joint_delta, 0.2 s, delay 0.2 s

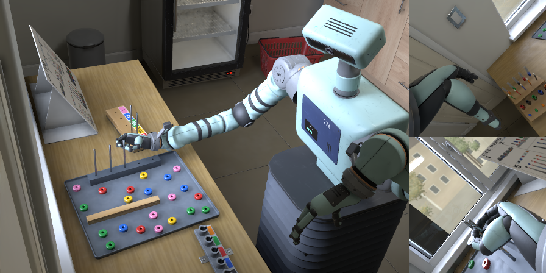R joints 15 32 -5 89 73 9 50, 609 -330 120, 76 64 14, 64 -76 0, 0, tips 15 30 90, 16 43 91, 5 36 61. L joints 5 104 45 111 134 -108 66, 404 389 426, 0 0 -100, -100 0 0, 81, tips 13 10 103, 18 -89 104, 3 -90 105. Torso joints 208. Base. Camera 889 870 1137, -34 -71 -62, -92 39 6

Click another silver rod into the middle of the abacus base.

R507375651545507315461501t501511495i502490494m500500495 L500499500500500499499500
